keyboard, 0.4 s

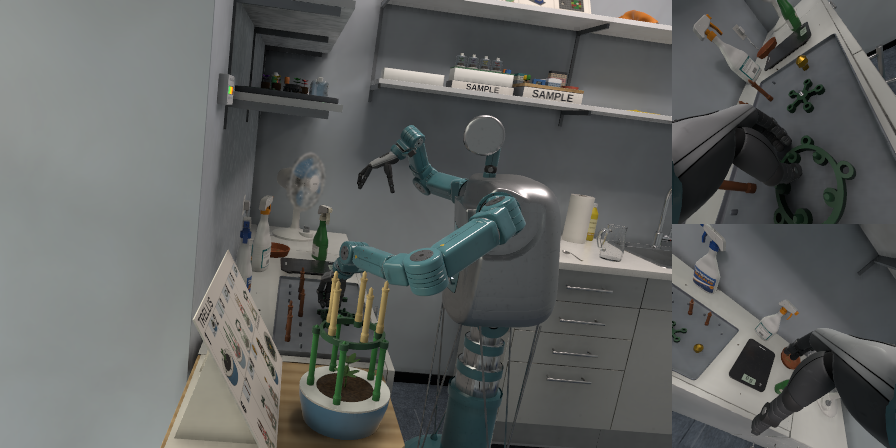R 179 260 1992, 0 100 0, -100 0 8, 96, tips 15 -12 123, 21 106 124, 4 106 125. L 55 578 1583, 0 100 0, 56 0 -83, 32, tips 15 -23 124, 21 -70 126, 4 -70 125. Base. Camera 607, 2 20 98, 99 -12 0

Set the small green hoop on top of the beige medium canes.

L> f7
